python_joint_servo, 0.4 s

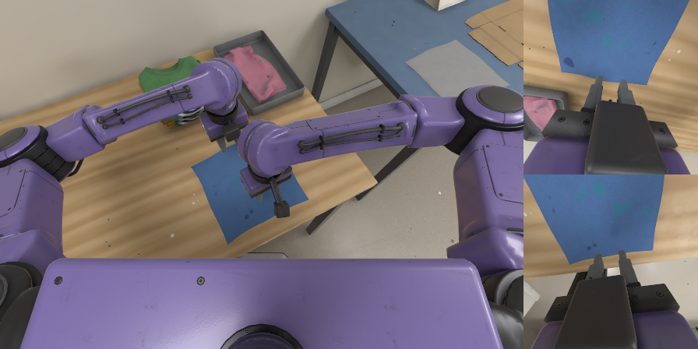R joints 81 25 84 124 -69 -104 104, 315 -9 98, 0 0 -100, 48 -88 0, 30. L joints 66 35 105 108 -69 -119 -41, 445 84 101, 0 1 -100, -48 88 0, 30. Torso joints 744. Base. Head 0 66. Camera 110 0 656, 41 0 -91, 0 -100 0
right.servo_j([1.421, 0.434, 1.460, 2.160, -1.212, -1.822, 1.812])
right.gripper.move(0.030)
left.servo_j([1.148, 0.605, 1.827, 1.893, -1.196, -2.081, -0.709])
left.gripper.move(0.030)
torso.move(0.744)
base.move(0.000, 0.000, 0.000)
head.move(0.002, 1.153)

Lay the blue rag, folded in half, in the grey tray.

right.servo_j([1.338, 0.403, 1.420, 2.127, -1.328, -1.789, 1.810])
left.servo_j([1.057, 0.558, 1.823, 1.842, -1.328, -2.025, -0.755])
head.move(0.002, 1.151)
